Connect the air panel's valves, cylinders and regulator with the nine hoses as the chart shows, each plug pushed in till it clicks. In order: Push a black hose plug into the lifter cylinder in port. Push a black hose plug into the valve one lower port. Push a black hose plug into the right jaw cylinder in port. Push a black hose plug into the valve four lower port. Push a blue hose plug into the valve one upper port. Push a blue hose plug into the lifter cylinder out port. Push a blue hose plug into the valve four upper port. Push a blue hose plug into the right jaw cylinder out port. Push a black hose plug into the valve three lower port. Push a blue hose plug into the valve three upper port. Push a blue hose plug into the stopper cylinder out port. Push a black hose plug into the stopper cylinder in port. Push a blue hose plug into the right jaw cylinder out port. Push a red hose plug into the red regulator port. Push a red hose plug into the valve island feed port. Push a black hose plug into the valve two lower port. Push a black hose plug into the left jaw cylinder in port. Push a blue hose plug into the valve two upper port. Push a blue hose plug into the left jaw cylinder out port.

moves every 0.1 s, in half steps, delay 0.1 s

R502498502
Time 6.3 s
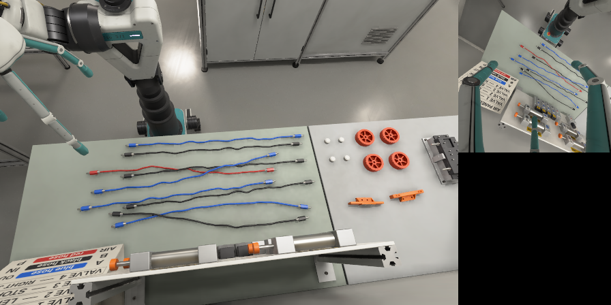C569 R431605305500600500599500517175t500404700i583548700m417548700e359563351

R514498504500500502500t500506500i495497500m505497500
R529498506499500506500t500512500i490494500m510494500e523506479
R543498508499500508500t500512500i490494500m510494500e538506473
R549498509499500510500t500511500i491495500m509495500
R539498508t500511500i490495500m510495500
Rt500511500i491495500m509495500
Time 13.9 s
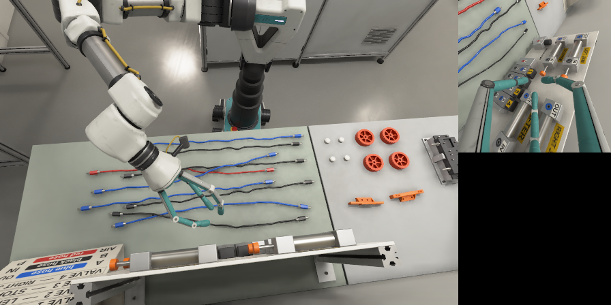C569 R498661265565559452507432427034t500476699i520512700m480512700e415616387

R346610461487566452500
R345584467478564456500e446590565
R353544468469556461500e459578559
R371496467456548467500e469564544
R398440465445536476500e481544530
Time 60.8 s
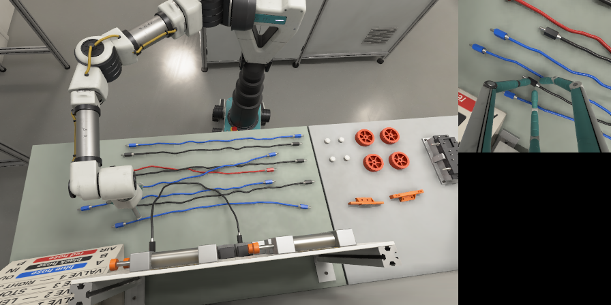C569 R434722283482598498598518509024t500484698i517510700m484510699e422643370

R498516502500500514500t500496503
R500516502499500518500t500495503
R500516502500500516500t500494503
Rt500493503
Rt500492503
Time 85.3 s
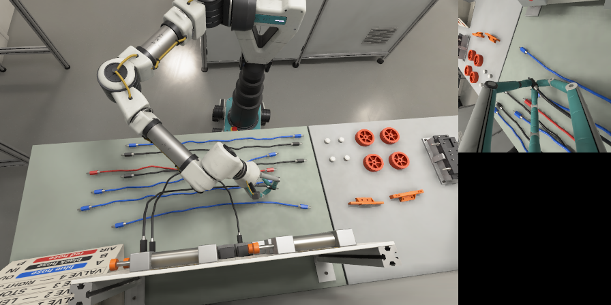C569 R553711300561579497421561503009t500487696i509506698m493505699e438647356

Rt500529488i454477471m547477469
Rt500529487i453476470m548476468
R502496502
R496492501498506500500
R488488500499514496500
R476480500497526491500
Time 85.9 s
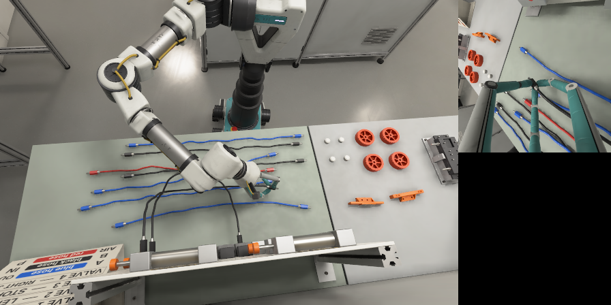C569 R552711300562579496421562504008t500488696i508506698m493505698e436646357

R465474501496536489500i452476469m549476467
R460468500494544487500
R457466502494548485500
R457466502494548485500e441472558
R458466500494548485500e447466557
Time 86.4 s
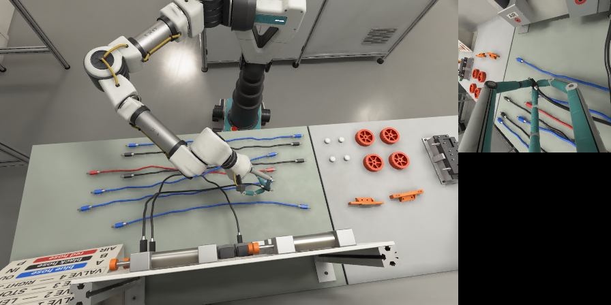C569 R545705298564573477430568522008t500488696i508506698m493505698e425643367

R458466498494548485500e456462552
R456464497494550485500
R450462495494550487500t500528489i451477469
R443460489496550489500
R426458479497550493500
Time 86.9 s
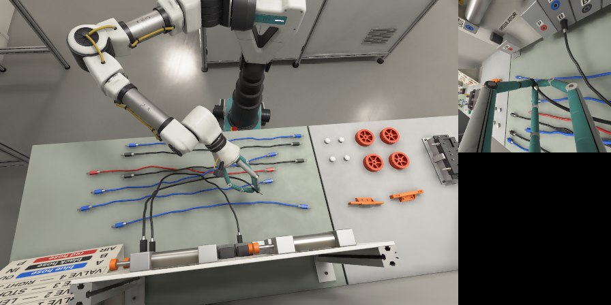C569 R535698295559565452448576540008t500488696i508506698m493505698e417634377

R412458467499552496500t500527489i451477468m550476466
R397464456498552498500
R388476449496554497500e474494541
R384500448494552497500e476504537
R386524449490552497500
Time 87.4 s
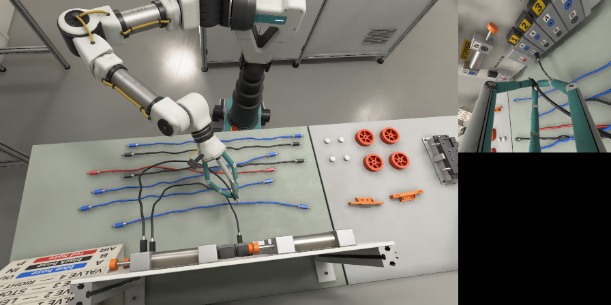C569 R515692286541562433468578553008t500488696i508506698m493505698e412632385

R391550447486550496500
R397568446482548495500
R411578432482542497500
R429578419484536498500t500526489m551477465e515550468
R457566419488524498500e525540457
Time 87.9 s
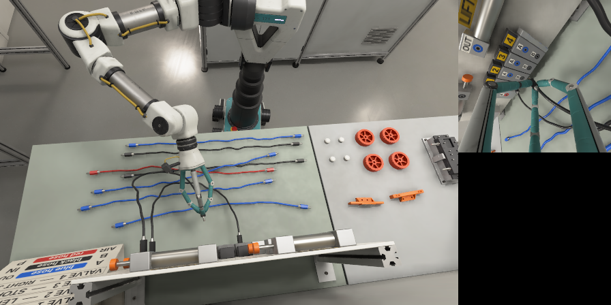C569 R492703273519554418488584553008t500488696i508506698m493505698e411641385

R482546429e527528457
R499524453e521514469
R504510476t500525490i450477467
hold
R502500498500502500500
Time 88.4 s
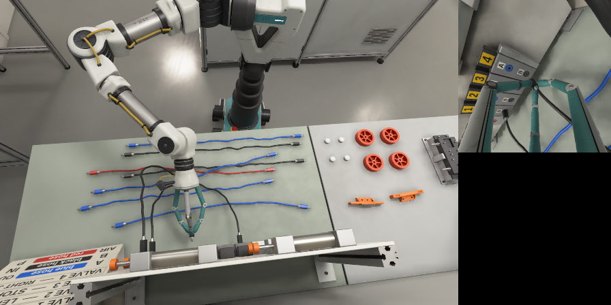C569 R488710261513551415493586550008t500488696i508506698m493505698e415644379

hold
hold
hold
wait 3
Rt500524491i450477466
R502496502
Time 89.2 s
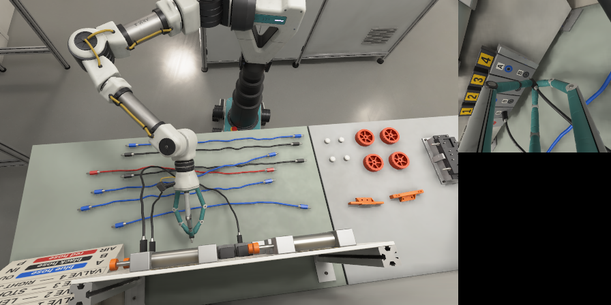C569 R488711261512551415493586550008t500488696i508506698m493505698e415644379

R502494498
R503494494502498502500
R506492489504498503500
R506494487
R504494486
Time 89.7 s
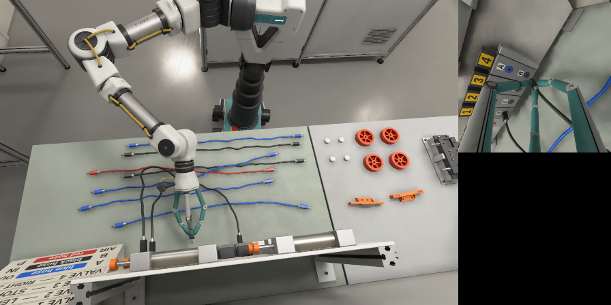C569 R488710260512552415492586551008t500487696i508506698m493505698e416643377

R504496486
R504496486
R504496486t500524491i451477467m552478464
R506496487
R504496488
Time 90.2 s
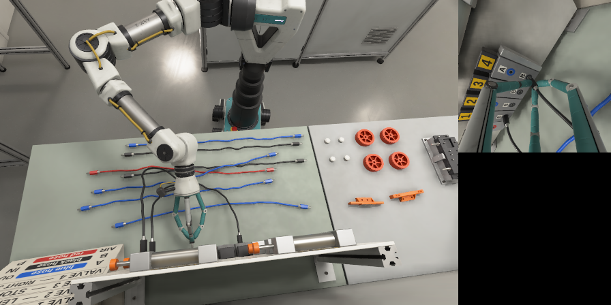C569 R488710257512552416492585552008t500487696i508506698m493505698e417643376

R504496486
R504494486500500500500i451478468m551479466
R505494482
R505494481
R505494481
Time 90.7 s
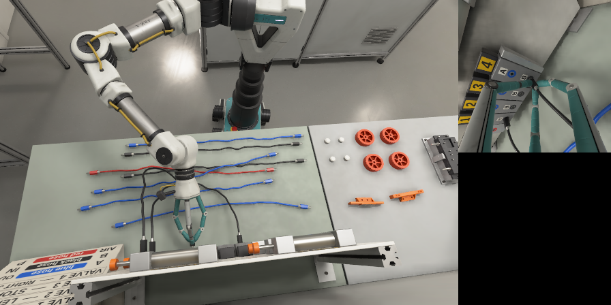C569 R489710255512553416492585552008t500488696i508507698m493506698e419643374

R505494479t500522492i451478468
R506494477
R504494474e512492486
R504494476t500529486i456471471m544470470e510492489
hold
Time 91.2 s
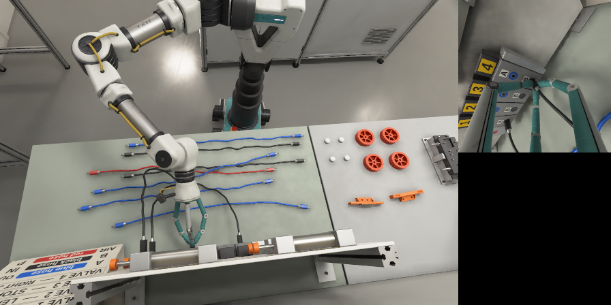C569 R489710253512553416492585552009t500491696i508509698m493508698e420642372

hold
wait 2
R503496492
R502500498
R501500506
R501500510
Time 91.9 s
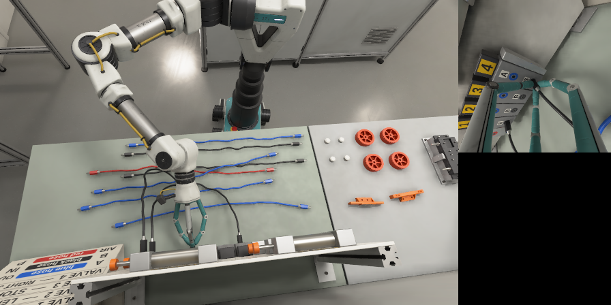C569 R489710253512553416492585552008t500491695i508508698m493507698e420642373

R501498510
Ri456473472m545473470
hold
hold
Rt500523490i465480481m535480480
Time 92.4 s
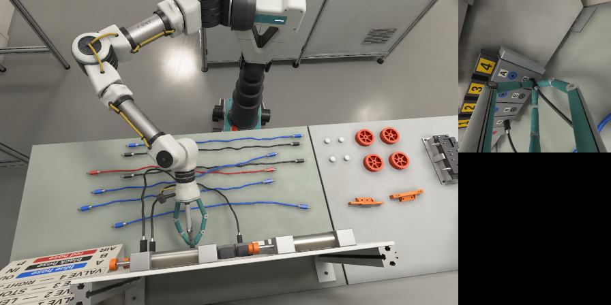C569 R489710253512552416492585552008t500489695i509506698m492506698e419642373

Rt500508497i488493495m513493495
Rt500499500i501500500m499500500
Rt500499500i501501500m499501500
Rt500499500i501501500m499501500
Rt500499500i501501500m499501500
Rt500494501i506503500m495503500
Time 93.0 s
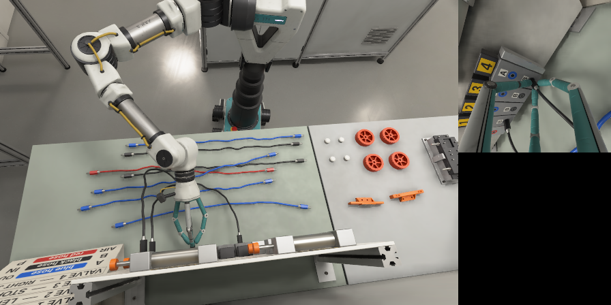C569 R489710254512552416492585552015t500486696i511508699m489507699e419642374

Rt500490502i508504500m490505499
Rt500491503i507503501m492504500
Rt500496502
R503496505t500500501
R500490524i501500500
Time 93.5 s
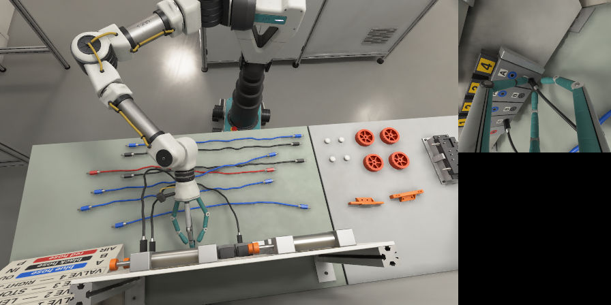C569 R489710254512552416492585552034t500476699i520512700m480512699e419642374

R497480546
R495456574500498500500
R501428589502494500500e456470566
R519404588508486503500e465452559
R543392575514474504500e475440547
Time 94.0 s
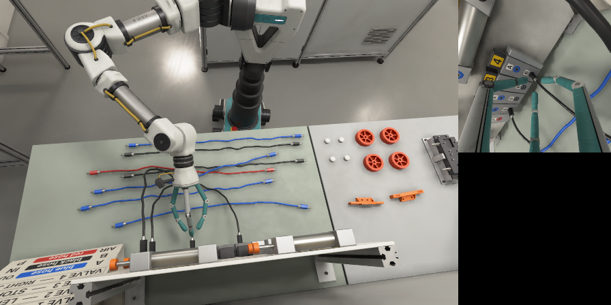C569 R489701267515553417490585552034t500477699i520512699m480512699e412639383

R566390558519464507500
R578394546521458507500
R583400539523456507500
R584410537523454509500
R580424534523454509500
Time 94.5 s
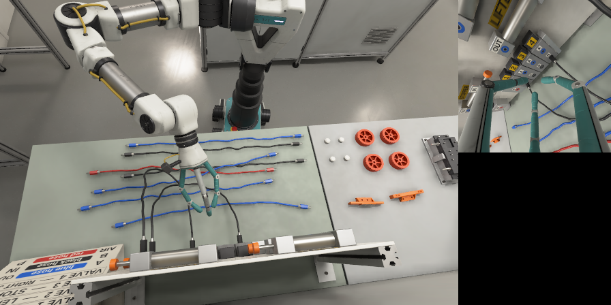C569 R503682277531565431471576559034t500477699i520512699m480512699e413628384

R576440532521454511500
R568458530521454511500
R564474532520454513500
R562490533520454515500e532494458
R562498533518454517500e537494455
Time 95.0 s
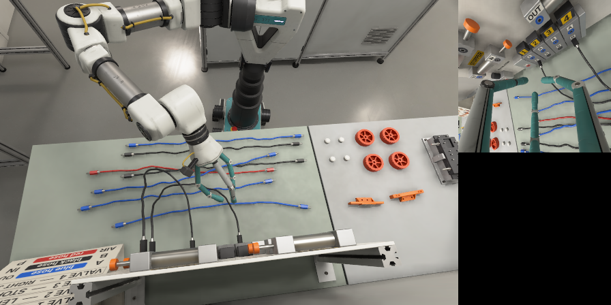C569 R517675285543577453447563556034t500477699i520512699m480512699e420624377

R563508536515454518500e544492452
R563518538513454520500
R563528540513454520500
R563532540511454522500
R561534537509454522500
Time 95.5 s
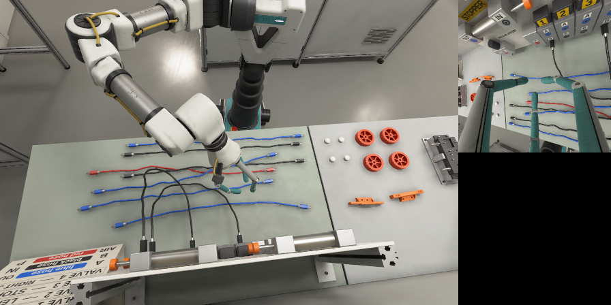C569 R529680293543587476423549541034t500477699i520512699m480512699e429622366

R559536535507456521500
R560538533505456521500
R560538533503454523500
R560538533503454523500
R560540533503454523500
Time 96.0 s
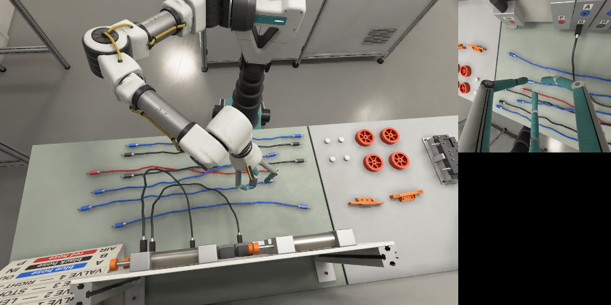C569 R541688301534594491408535516034t500477699i520512699m480512699e442622356

R558544533503454523500e573500456
R560548533503454523500
R560560531503456521500
R556572531503460521500
R543576523502472514500
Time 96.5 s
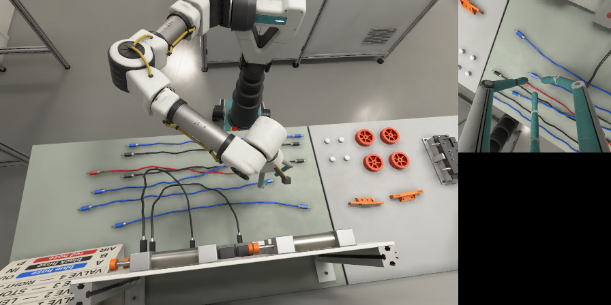C569 R551699307521598502403521487034t500477699i520512699m480512699e458623348

R526566516501484508500
R511544508
hold
hold
hold
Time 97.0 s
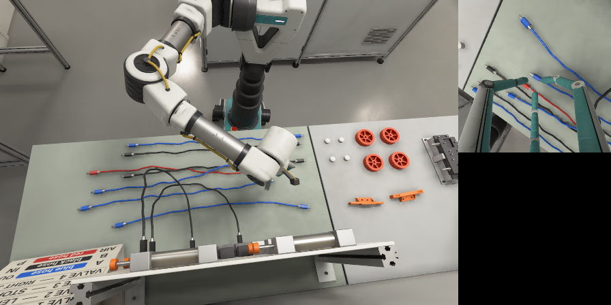C569 R554708309517598504404517480034t500477699i520512699m480512699e462627345

hold
R498512500t500502500i498499500m502498500
R494528499498498500500t500504500i496498500m503497500
R488546498t500500501i499500500m500499500
R488556498t500509498i488493496m512493496
R490556501t500502500i499499500m501500500e496524497
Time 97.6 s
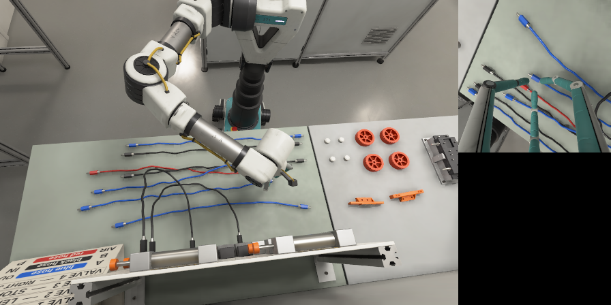C569 R552713309517598503404518479028t500479700i517510699m482510699e460630345

R496548501t500508497i490494497m510495497e498520498
R500536502t500497501i505503502m495503502
R502526502
R502518502
R502512502
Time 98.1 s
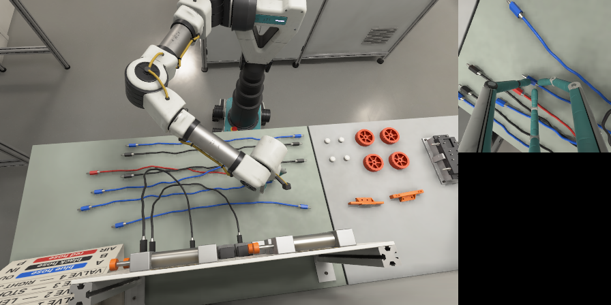C569 R551722309517598503404518479023t500482699i515509699m485509699e460633345

R504510503
R508510503
R510510503t500498501
R510510503t500497502
R510510503500498498500
